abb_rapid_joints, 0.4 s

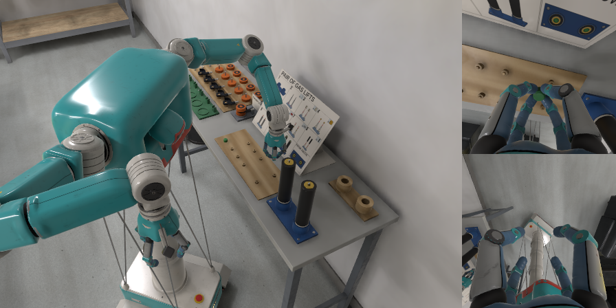R joints 87 106 -68 126 -65 95 46, 308 -401 437, 0 0 -100, -100 8 0, 62, tips 0 -38 123, 38 0 123, 0 38 123, -38 0 123. L joints 55 65 -85 103 -108 61 68, 400 336 82, 0 0 -100, 97 24 1, 12, tips 0 13 123, 12 0 123, 0 -13 123, -13 0 122. Torso joints 584. Base. Camera 592 -782 1120, -24 70 -67, 95 31 -1
T_ROB_R: MoveAbsJ [87.4,105.9,-67.5,126.2,-65.0,94.5,46.4], vmax, fine, tool0;
T_ROB_R: g_MoveTo 62.5;
T_ROB_R: Set_thumb [0.0,-38.0,123.0];
T_ROB_R: Set_index [38.1,0.0,123.1];
T_ROB_R: Set_middle [0.0,37.9,123.1];
T_ROB_R: Set_ring [-38.3,0.0,123.3];
T_ROB_L: MoveAbsJ [55.2,64.7,-84.5,102.6,-107.7,61.2,67.9], vmax, fine, tool0;
T_ROB_L: g_MoveTo 12.2;
T_ROB_L: Set_thumb [0.0,12.8,122.7];
T_ROB_L: Set_index [12.3,0.0,122.9];
T_ROB_L: Set_middle [0.0,-12.8,122.8];
T_ROB_L: Set_ring [-13.5,0.0,122.5];
Set_torso [584.0];
Set_base [0.0,0.0,0.0];

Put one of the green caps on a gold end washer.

T_ROB_R: MoveAbsJ [87.5,105.9,-67.5,126.1,-64.9,94.7,46.4], vmax, fine, tool0;
T_ROB_R: g_MoveTo 62.2;
T_ROB_R: Set_thumb [0.0,-37.7,123.0];
T_ROB_R: Set_index [38.6,0.0,123.0];
T_ROB_R: Set_middle [0.0,38.6,123.1];
T_ROB_R: Set_ring [-38.5,0.0,123.2];
T_ROB_L: MoveAbsJ [65.6,60.9,-81.7,98.9,-98.5,70.1,66.6], vmax, fine, tool0;
T_ROB_L: g_MoveTo 0.3;
T_ROB_L: Set_thumb [0.0,2.3,116.9];
T_ROB_L: Set_index [-3.5,0.0,113.7];
T_ROB_L: Set_middle [0.0,3.5,113.2];
T_ROB_L: Set_ring [1.6,0.0,114.4];
Set_base [0.0,0.1,0.0];
